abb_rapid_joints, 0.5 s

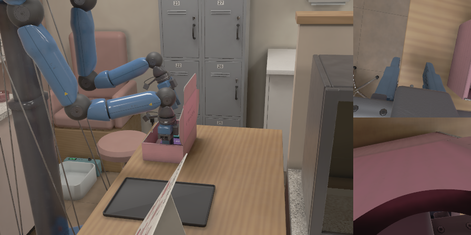R joints -21 14 85 0 -98 22, 495 -59 24, 0 0 -100, -3 -100 0, 33. L joints 8 -9 122 4 -89 -8, 455 252 103, 41 -1 -91, -2 -100 0, 40. Torso joints 796. Base. Camera 857 -1396 730, -22 90 -38, 97 22 -3
T_ROB_R: MoveAbsJ [-20.7,14.0,84.5,0.1,-98.5,22.4], vmax, fine, tool0;
T_ROB_R: g_MoveTo 33.4;
T_ROB_L: MoveAbsJ [7.6,-8.9,122.0,3.6,-89.3,-8.1], vmax, fine, tool0;
T_ROB_L: g_MoveTo 39.8;
Set_torso [796.3];
Set_base [0.0,0.0,0.0];

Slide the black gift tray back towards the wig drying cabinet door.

T_ROB_R: MoveAbsJ [-20.3,14.8,98.0,0.2,-112.6,21.6], vmax, fine, tool0;
T_ROB_R: g_MoveTo 30.4;
T_ROB_L: MoveAbsJ [7.6,-8.9,122.0,3.5,-89.3,-8.1], vmax, fine, tool0;
Set_base [-0.1,0.1,0.0];
